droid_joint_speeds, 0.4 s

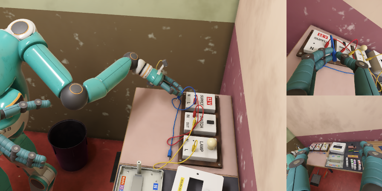R joints 71 73 1 124 79 -75 131, 500 -187 451, 78 53 -34, 50 -85 -18, 126, tips 0 -75 146, 12 74 147, -12 74 147. L joints 98 -8 110 108 -10 -76 30, 621 429 103, 88 9 -47, 30 -87 39, 5, tips 0 12 143, 12 -11 145, -12 -11 146. Torso joints 445. Base. Camera 905 -522 998, -31 66 -68, 91 42 0

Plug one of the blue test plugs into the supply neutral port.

[0.00, 0.00, 0.00, 0.00, 0.00, 0.00, 0.00, 0.00, 0.000, 0.000, 0.000, 0.000, 0.000, 0.000, 0.000, 0.000, 0.000, -0.42, 0.10, -0.07, -0.20, 0.87, 0.12, -0.63, 1.00, 0.000, 0.000, 0.000, 0.000, 0.000, 0.000, 0.000, 0.000, 0.000, 0.000, 0.000, 0.000, 0.000]
